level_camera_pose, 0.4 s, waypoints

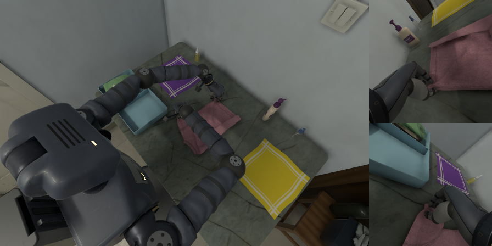R -52 860 474, 0 100 0, -35 0 94, 5, tips 15 32 125, 15 62 125, 7 43 74, -10 40 66, -21 39 59. L 173 860 578, 2 100 0, -91 1 41, 3, tips 15 -34 125, 16 -60 126, 6 -43 74, -10 -40 66, -21 -39 59. Base. Camera 876, -2 90 44, 100 2 0
R487715368500600500465500594005t500500500i500500500m500500500r500500500l500500500 L543715395502600500409501541003t500500500i500500500m500500500r500500500l500500500 B500500500

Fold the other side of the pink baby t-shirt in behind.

R488716367499600502465498594001t501508499i501492500l499500500 L544717394501600500409500541000t500492500i501510500l501500500
